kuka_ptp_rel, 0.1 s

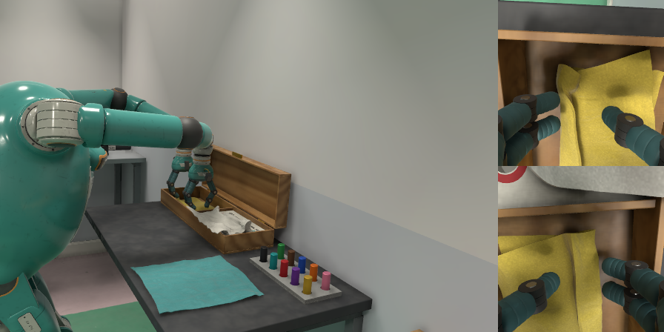R joints 99 21 -82 63 -89 79 63, 529 42 56, 0 1 -100, -100 1 0, 36, tips 0 -27 145, 12 26 147, -12 26 146. L joints 96 57 -92 88 -85 70 49, 530 210 52, 0 0 -100, 100 0 0, 36, tips 0 27 145, 12 -26 147, -12 -25 146. Torso joints 460. Base. Camera -88 -1377 508, 49 85 -19, 87 -48 6

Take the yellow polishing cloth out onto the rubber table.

R: PTP_REL {A1 -0.16, A2 -0.11, A3 -0.08, A4 -0.16, A5 -0.10, A6 -0.16, A7 -0.08}
R: GRIP(36.2)
L: PTP_REL {A1 -0.18, A2 -0.16, A3 -0.06, A4 -0.08, A5 -0.14, A6 -0.18, A7 0.07}
L: GRIP(36.0)
